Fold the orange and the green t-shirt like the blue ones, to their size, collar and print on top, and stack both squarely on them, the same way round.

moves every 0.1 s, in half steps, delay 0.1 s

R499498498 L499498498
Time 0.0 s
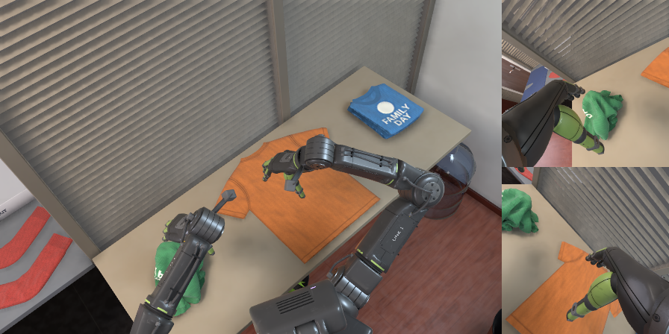C553 R495761431500600501419499559096t515488623i521606624m504606625r487607622l472604602e581750413 L435761391500600499581499442096t515512623i521394624m504394625r487393622l472396602e420733310

B500498499
B499492497
B498484494
B498476491
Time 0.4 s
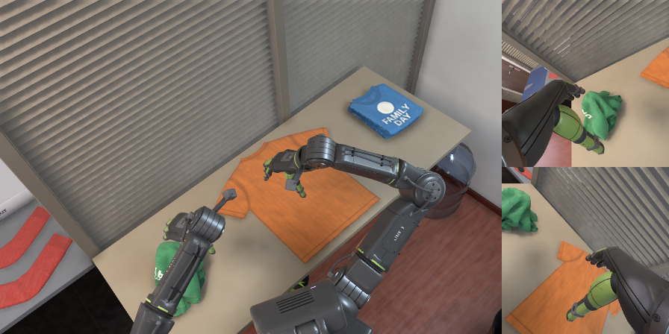C553 R496761431500600501419499559096t515488623i521606624m504606625r487607622l472604602e582750414 L436761392500600499581499441096t515512623i521394624m504394625r487393622l472396602e421733312

B497469488
B496462485
B496456483
B495451481
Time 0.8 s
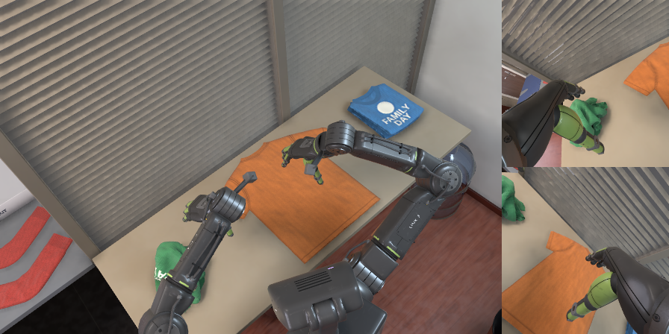C553 R511761443500600501422499562096t515488623i521606624m504606625r487607622l472604602e594750421 L449761406500600499579499438096t515512623i521394624m504394625r487393622l472396602e429733325

B494447479
B494444478
B494442478
B494441477
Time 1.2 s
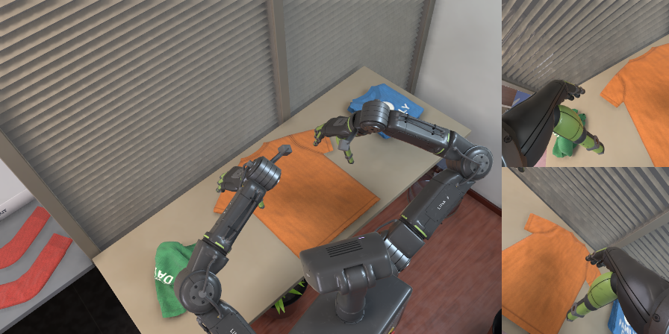C553 R536761460500600501426499567096t515488623i521606624m504606625r487607622l472604602e616750432 L471761427500600499574499433096t515512623i521394624m504394625r487393622l472396602e446733346

B494440477
B494441477
B494444478
B494448480
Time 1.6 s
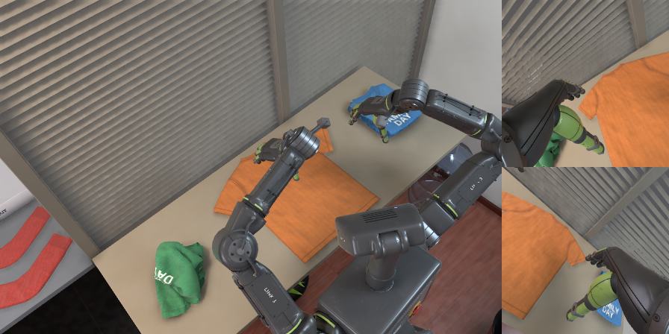C553 R563761477500600501431499572096t515488623i521606624m504606625r487607622l472604602e641750443 L497761449500600499570499428096t515512623i521394624m504394625r487393622l472396602e465733369

B495451481
B496457483
B497463485
B497469488
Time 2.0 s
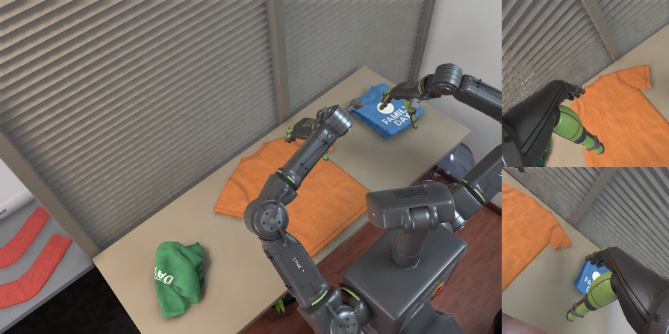C553 R586761488500600501435499576096t515488623i521606624m504606625r487607622l472604602e663750451 L518761464499600499566500425096t515512623i521394624m504394625r487393622l472396602e483733387

B498476491
B498484494
B499492497
hold
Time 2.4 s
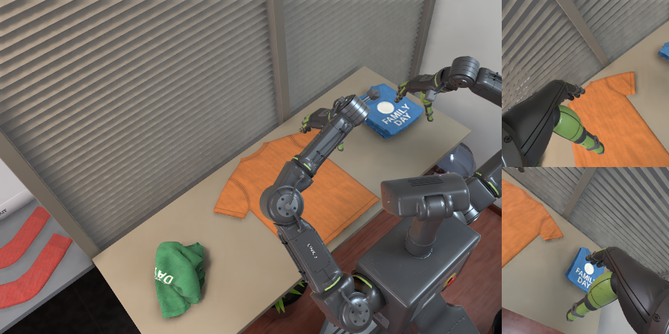C553 R597761493500600501437499578096t515488623i521606624m504606625r487607622l472604602e674750454 L528761471499600499564499423096t515512623i521394624m504394625r487393622l472396602e492733396

hold
hold
hold
hold
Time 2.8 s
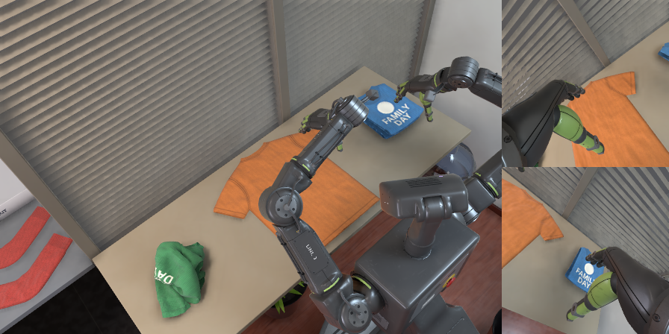C553 R596761493500600501437499578096t515488623i521606624m504606625r487607622l472604602e675750454 L527761470500600499564499423096t515512623i521394624m504394625r487393622l472396602e493733396

hold
hold
hold
R499496498
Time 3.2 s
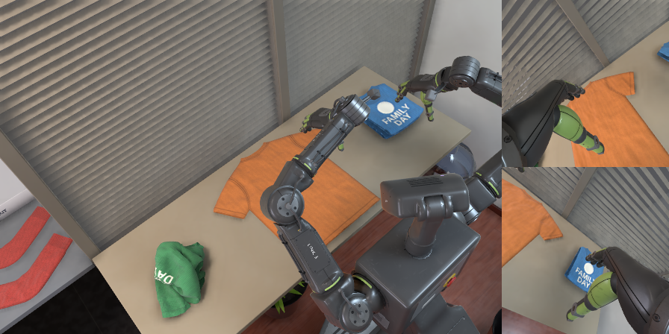C553 R597761493500600501437499578096t515488623i521606624m504606625r487607622l472604602e675750455 L528761471500600499564499423096t515512623i521394624m504394625r487393622l472396602e493733397

R498488499e501494502 L499490498e503490503
R498474499e501478502 L500474500e503476503
R499460498e500464500 L500458500e504462501
R499448498e499456498 L499448498e506456502
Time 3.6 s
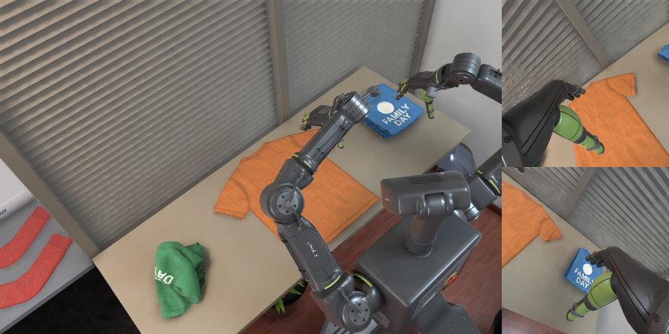C553 R596757493500600501437499578096t515488623i521606624m504606625r487607622l472604602e675748455 L528758471500600499564499423096t515512623i521394624m504394625r487393622l472396602e493730397

R499448498e499456498 L499450498e504456501
R499452498e500458500 L499454498e504458501
R498458499e502462501 L499460498e501460502
R498460499e502462501 L499460498e501458502
